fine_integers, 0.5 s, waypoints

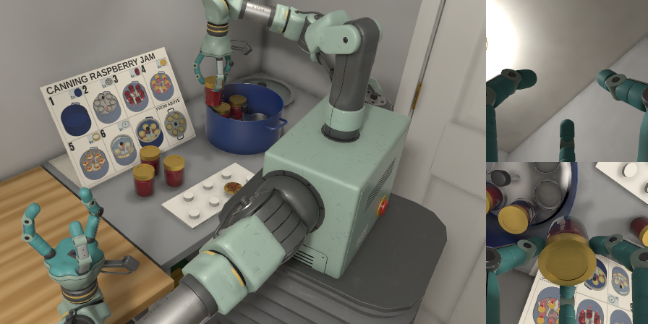R 547 -371 231, 1 4 -100, 21 98 4, 52, tips 0 -34 146, 29 17 146, -30 17 146. L 301 391 394, 0 0 100, 11 -99 0, 72, tips 0 43 147, 38 -22 147, -39 -22 147. Base. Camera -213 763 926, 40 -71 -58, -85 -53 6
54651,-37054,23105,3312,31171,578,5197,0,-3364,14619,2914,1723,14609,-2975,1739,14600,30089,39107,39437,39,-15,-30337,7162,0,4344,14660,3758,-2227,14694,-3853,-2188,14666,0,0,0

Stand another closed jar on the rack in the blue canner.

52417,-42144,15031,3258,31169,659,3729,0,-1644,14056,816,473,13741,-849,474,13732,30108,39061,39444,37,-35,-30339,7186,0,4288,14658,3756,-2216,14700,-3791,-2232,14664,10,11,-5
